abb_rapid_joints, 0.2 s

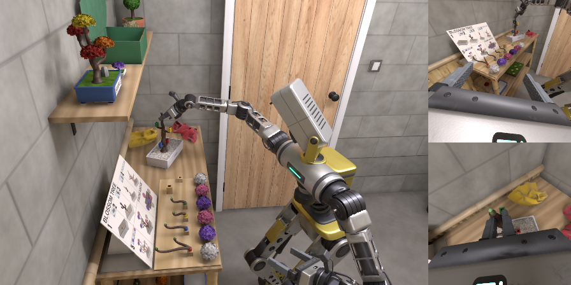R joints -26 97 32 66 -105 46 24, 480 -737 273, 64 -49 -59, -61 -79 -1, 13. L joints -10 40 41 122 -58 86 -67, 327 275 238, 35 -92 -19, -91 -28 -31, 110. Torso joints 329. Base. Camera 787 778 1034, -33 -79 -51, -93 37 3
T_ROB_R: MoveAbsJ [-26.3,97.4,31.5,65.7,-105.1,46.4,24.2], vmax, fine, tool0;
T_ROB_R: g_MoveTo 12.5;
T_ROB_L: MoveAbsJ [-9.7,39.8,40.9,121.7,-57.6,86.5,-66.7], vmax, fine, tool0;
T_ROB_L: g_MoveTo 110.0;
Set_torso [329.1];
Set_base [0.0,0.0,0.0];

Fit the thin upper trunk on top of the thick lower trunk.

T_ROB_R: g_MoveTo 43.5;
